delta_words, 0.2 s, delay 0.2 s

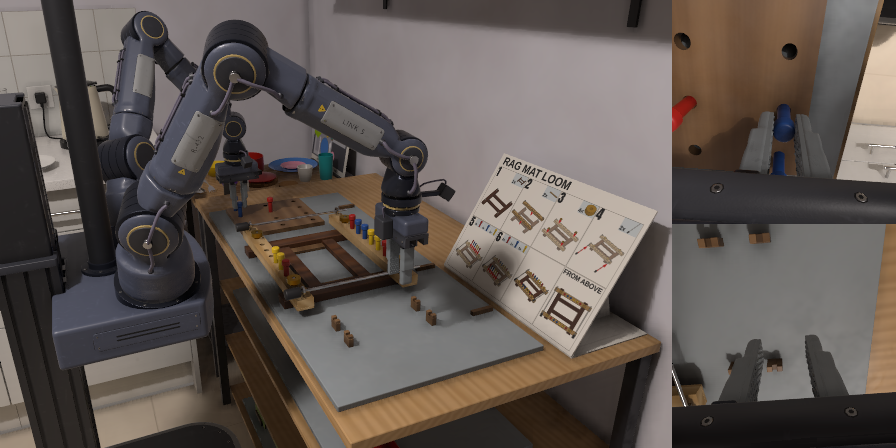R 109 491 965, 0 100 0, 41 0 -91, 35. L -282 581 1581, 0 100 0, -92 0 -40, 17. Base. Camera 645, -1 38 93, 100 1 0

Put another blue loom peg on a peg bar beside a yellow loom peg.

R right 0 L right 1 up 33 near 2 tipaway 0 close 4 B500500500
